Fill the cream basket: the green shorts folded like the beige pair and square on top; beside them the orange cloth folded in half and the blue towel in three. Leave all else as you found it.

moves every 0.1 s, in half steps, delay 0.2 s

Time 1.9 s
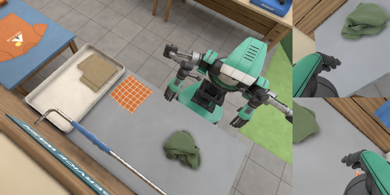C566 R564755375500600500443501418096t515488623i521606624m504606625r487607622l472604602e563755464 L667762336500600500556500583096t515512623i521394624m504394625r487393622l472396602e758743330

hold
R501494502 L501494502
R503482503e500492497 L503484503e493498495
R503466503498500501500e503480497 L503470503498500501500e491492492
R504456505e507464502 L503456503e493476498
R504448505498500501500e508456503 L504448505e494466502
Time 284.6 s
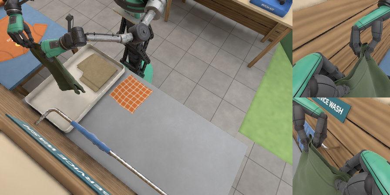C566 R368671399525592470503468405000t516545622i519560626m503557625r487551621l472553609e398660502 L394671385458589518588535533000t516463626i521447626m502450627r488453621l472451610e502672423

hold
hold
hold
hold
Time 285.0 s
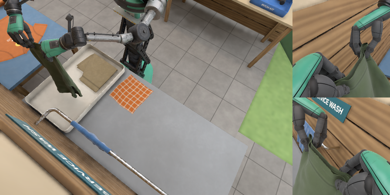C566 R368671399525592470503468405000t516545622i519560626m503557625r487551621l472553609e398660502 L394671385458589518588535533000t516463626i521447626m502450627r488453621l472451610e502672423

hold
hold
hold
hold
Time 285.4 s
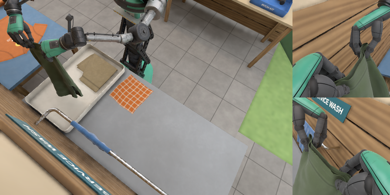C566 R368671399525592470503468405000t516545622i519560626m503557625r487551621l472553609e398660501 L394671385458589518588535533000t516463626i521447626m502450627r488453621l472451610e502672423

hold
hold
hold
hold
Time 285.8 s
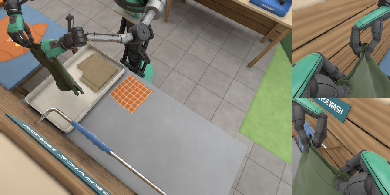C566 R368671399525592470503468405000t516545622i519560626m503557625r487551621l472553609e398660502 L394671385458589518588535533000t516463626i521447626m502450627r488453621l472451610e502672423

hold
hold
hold
hold
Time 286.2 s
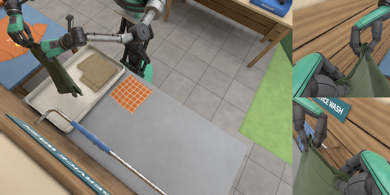C566 R368671399525592470503468405000t516545622i519560626m503557625r487551621l472553609e398660502 L394671385458589518588535533000t516463626i521447626m502450627r488453621l472451610e502672423

hold
hold
hold
hold
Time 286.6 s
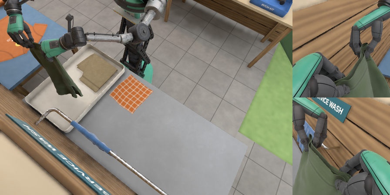C566 R368671399525592470503468405000t516545622i519560626m503557625r487551621l472553609e398660502 L394671385458589518588535533000t516463626i521447626m502450627r488453621l472451610e502672423

hold
hold
hold
hold
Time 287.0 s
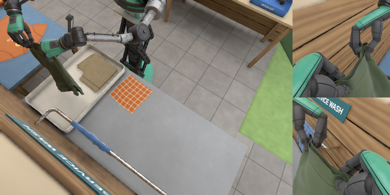C566 R368671399525592470503468405000t516545622i519560626m503557625r487551621l472553609e398660502 L394671385458589518588535533000t516463626i521447626m502450627r488453621l472451610e502672423

hold
hold
hold
hold
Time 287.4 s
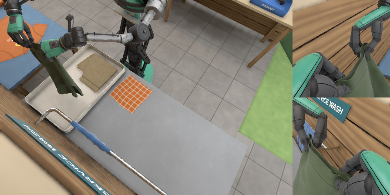C566 R368671399525592470503468405000t516545622i519560626m503557625r487551621l472553609e398660502 L394671385458589518588535533000t516463626i521447626m502450627r488453621l472451610e502672423

hold
hold
hold
hold
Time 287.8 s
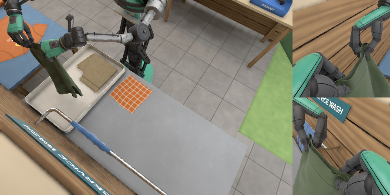C566 R368671399525592470503468405000t516545622i519560626m503557625r487551621l472553609e398660502 L394671385458589518588535533000t516463626i521447626m502450627r488453621l472451610e502672423

hold
hold
hold
hold
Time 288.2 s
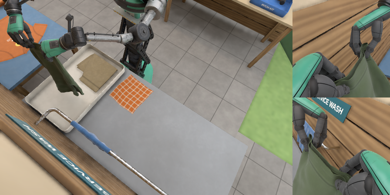C566 R368671399525592470503468405000t516545622i519560626m503557625r487551621l472553609e398660502 L394671385458589518588535533000t516463626i521447626m502450627r488453621l472451610e502672423

hold
hold
hold
hold
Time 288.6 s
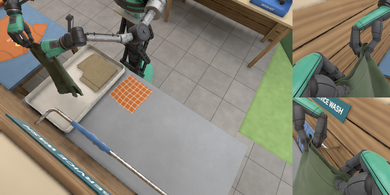C566 R368671399525592470503468405000t516545622i519560626m503557625r487551621l472553609e398660502 L394671385458589518588535533000t516463626i521447626m502450627r488453621l472451610e502672423

hold
hold
hold
hold
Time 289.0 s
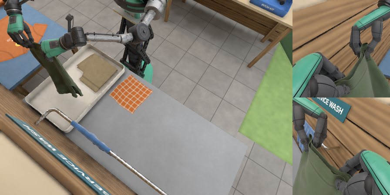C566 R368671399525592470503468405000t516545622i519560626m503557625r487551621l472553609e398660502 L394671385458589518588535533000t516463626i521447626m502450627r488453621l472451610e502672423

hold
hold
hold
hold
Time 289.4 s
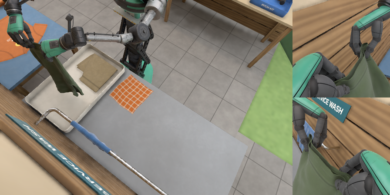C566 R368671399525592470503468405000t516545622i519560626m503557625r487551621l472553609e398660502 L394671385458589518588535533000t516463626i521447626m502450627r488453621l472451610e502672423

hold
hold
hold
hold
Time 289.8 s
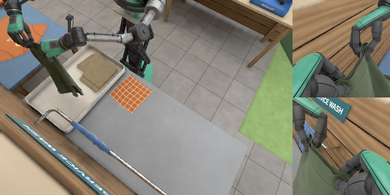C566 R368671399525592470503468405000t516545622i519560626m503557625r487551621l472553609e398660502 L394671385458589518588535533000t516463626i521447626m502450627r488453621l472451610e502672423

hold
hold
hold
hold
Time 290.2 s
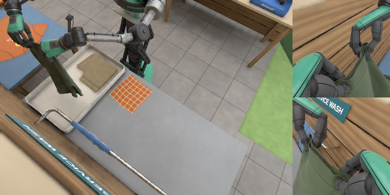C566 R368671399525592470503468405000t516545622i519560626m503557625r487551621l472553609e398660502 L394671385458589518588535533000t516463626i521447626m502450627r488453621l472451610e502672423

hold
hold
hold
hold
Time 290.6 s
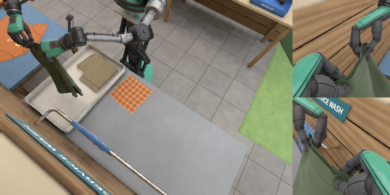C566 R368671399525592470503468405000t516545622i519560626m503557625r487551621l472553609e398660502 L394671385458589518588535533000t516463626i521447626m502450627r488453621l472451610e502672423

hold
hold
hold
hold
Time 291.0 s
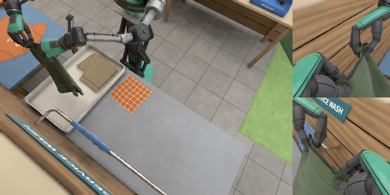C566 R368671399525592470503468405000t516545622i519560626m503557625r487551621l472553609e398660502 L394671385458589518588535533000t516463626i521447626m502450627r488453621l472451610e502672423

hold
hold
hold
hold
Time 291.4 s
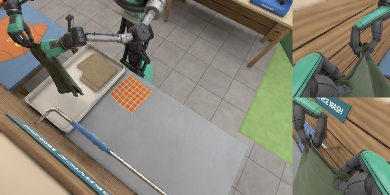C566 R368671399525592470503468405000t516545622i519560626m503557625r487551621l472553609e398660502 L394671385458589518588535533000t516463626i521447626m502450627r488453621l472451610e502672423

hold
hold
hold
hold
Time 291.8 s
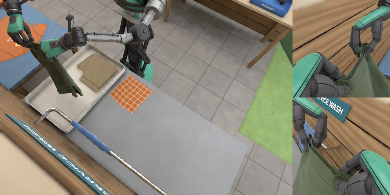C566 R368671399525592470503468405000t516545622i519560626m503557625r487551621l472553609e398660502 L394671385458589518588535533000t516463626i521447626m502450627r488453621l472451610e502672423

hold
hold
hold
R501504502 L501506502
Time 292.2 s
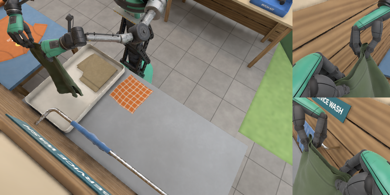C566 R368671399525592470503468405000t516545622i519560626m503557625r487551621l472553609e398660502 L394671385458589518588535533000t516463626i521447626m502450627r488453621l472451610e502672423

R501512502500498500500 L501514502500498500500
R498526501 L501526502502498499500
R498534501500496500500 L500534503502498499500
R498540501501496502500 L501542504502496499500
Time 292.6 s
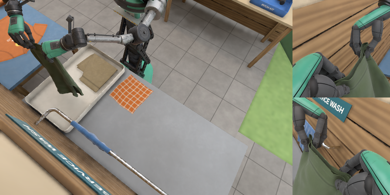C566 R368674399526592470504468405000t516545622i519560626m503557625r487551621l472553609e397662502 L394674385458589518588535534000t516463626i521447626m502450627r488453621l472451610e502674422

R501540502501496502500 L503542503502496499500
R501536502501496502500 L503538503502496499500
R500530503500496500500 L502532506500496500500
R501522504 L505524506
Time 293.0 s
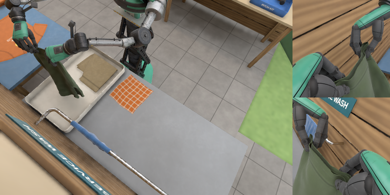C566 R368682399526592471507469405000t516545622i519560626m503557625r487551621l472553609e397666502 L394681386458589518587533536000t516463626i521447626m502450627r488453621l472451610e504678422

R505516509 L508518509
R509512513497502500500 L511510512498502501500
R513512518 L513510518
R517510522 L517508522498502501500
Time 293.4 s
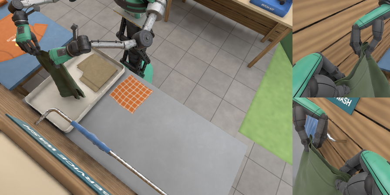C566 R369687400526592472508469405000t516545622i519560626m503557625r487551621l472553609e396670502 L395687387458589517586534537000t516463626i521447626m502450627r488453621l472451610e507682422

R518506527500502500500 L520508525
R521506530499504498500 L524508527498502501500
R523506533497502500500e485552537 L525508529
R526506536e485546540 L525506531
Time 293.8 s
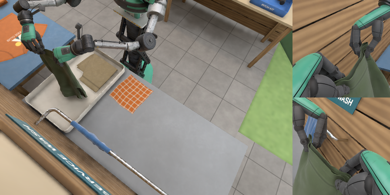C566 R372689404525592470506468406000t516545622i519560626m503557625r487551621l472553609e394683507 L399689392457589517587535536000t516463626i521447626m502450627r488453621l472451610e512686422

R527508537500502500500 L525506534500502500500e537512497
R527506537499502498500 L528508534498502501500e540510497
R527508537497502500500 L528508534
R527508537497502500500 L528508534498502501500
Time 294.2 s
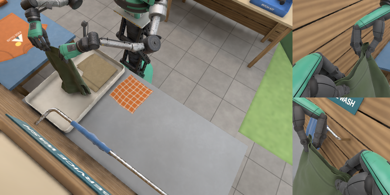C566 R377691411524592468505466406000t516545621i519560626m503557625r487551621l472553609e392694515 L404691398457589517587536535000t516463626i521447626m502450627r488453621l472451610e519690421

R526508536 L526508533
R525510534499502498500 L526510533498502501500
R525512534499504498500 L524512530
R525514534498504501500 L524516530
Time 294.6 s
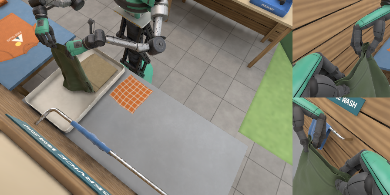C566 R384693419524591466503464407000t516545621i519560626m503557625r487551621l472553609e391704524 L410693406455588516586538534000t516463626i521447626m502450627r488453621l472451610e529694421

R523514533498504501500 L524516530500500500500
R525516534499506498500 L525518531498498501500
R526520536499508498500 L526520533498496501500
R526522536500508500500 L526522533498494501500
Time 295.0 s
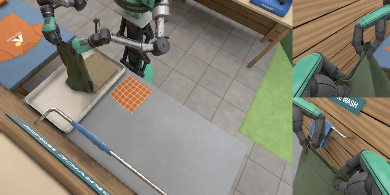C566 R389697426522591464499463407000t516545621i519560626m503557625r487551621l472553609e392711532 L415697412455588515586538534000t516463625i521447626m502450627r488453621l472451610e536696423

R526522536498508501500 L526522533
R528522534498508501500 L525524531500496500500
R528524534499508498500 L524524530498494501500
R525524534499510498500 L524526530498494501500
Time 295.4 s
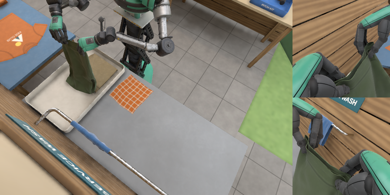C566 R394701433520590462494462408000t516545621i519560626m503557625r487551621l472553609e394716539 L419701418453588513584539537000t516463625i521447626m502450627r488453621l472451610e541699424

R522524531498510501500 L522526528498496501500
R521524527498508501500 L520526525500496500500
R520526525500506500500 L518526524500496500500
R518526524500506500500 L517528520500496500500
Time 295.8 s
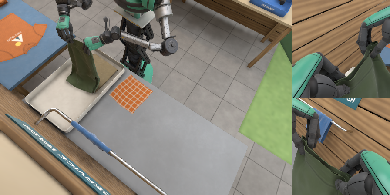C566 R399706439517590460488461409000t516545621i519560626m503557625r487551621l472553609e397722548 L424706424452587510582541540000t516463625i521447626m502450627r488453621l472451610e548701427

R517528522500506500500 L516528518500496500500
R516530521500506500500 L514530519500496500500
R516534521500506500500 L514534519500496500500
R517534520500506500500 L516536518500496500500
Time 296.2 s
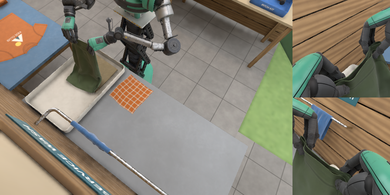C566 R403713444515590459484461409000t516545621i519560626m503557625r487551621l472553609e402726557 L428713428451587509581541543000t516463625i521447626m502450627r488453621l472451610e554704431

R516534518500506500500 L515536517500496500500
R515532517500506500500 L513534515
R512532516500506500500 L510532515500498500500
R510528515500504500500 L509528513499496498500
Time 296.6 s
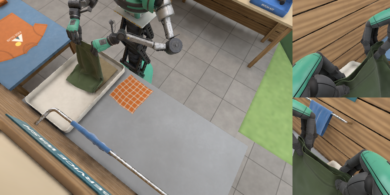C566 R406721448513590458480461410000t516545621i519560626m503557625r487551621l472553609e407729564 L431721432451587507579541545000t516463625i521447626m502450627r488453621l472451610e558707434

R508524512 L508522512
R507516508500502500500 L507516508500498500500
R504510505 L505510503
L503504500
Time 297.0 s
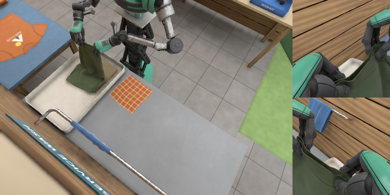C566 R408726450512590457478461411000t516545621i519560626m503557625r487551621l472553609e410730568 L432726434451587506579541546000t516463625i521447626m502450627r488453621l472451610e560709437

hold
L500500500
hold
hold
hold
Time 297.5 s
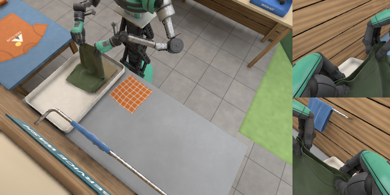C566 R408727451512590457477461411000t516545621i519560626m503557625r487551621l472553609e411731569 L433727434451587506578541547000t516463625i521447626m502450627r488453621l472451610e560709437

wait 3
R500500500 L499500498
R497500497 L497500497 B498500500
R496500495 L496498495 B497500500
R495498494 L496498493 B495500500
R493496492 L495498491 B494500500
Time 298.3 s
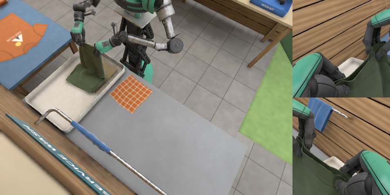C566 R408727450512590458477461411000t516545621i519560626m503557625r487551621l472553609e411731569 L432727434451587506578541547000t516463625i521447626m502450627r488453621l472451610e560709437

R492498488 L492498488 B492500500
R491498487 L491498487 B491500500
R488498486 L488498484 B490500500
R487500485 L485498483e486496491 B489500500
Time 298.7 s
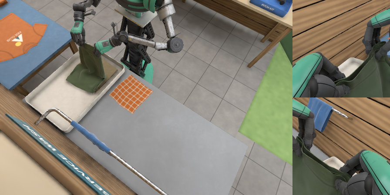C566 R408727450512590458477461411000t516545621i519560626m503557625r487551621l472553609e411730568 L433727434451587506578541547000t516463625i521447626m502450627r488453621l472451610e560709438

R486500481e500502479 L484498482 B487500500
R484498479 L486498481 B486500500
R484498479 L486498478 B486500500
R483498478 L483498478 B485500500
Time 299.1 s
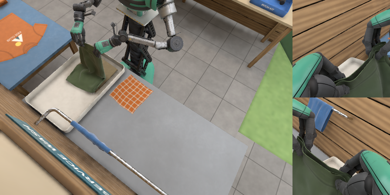C566 R408727450512590458477461411000t516545621i519560626m503557625r487551621l472553609e414730568 L432727434451587506579541547000t516463625i521447626m502450627r488453621l472451610e560709441

R479498476 L482500476 B484500500
R479498476 L480498475 B484500500
R482498476 L480498475 B484500501
R480500475 L480498475 B483500501
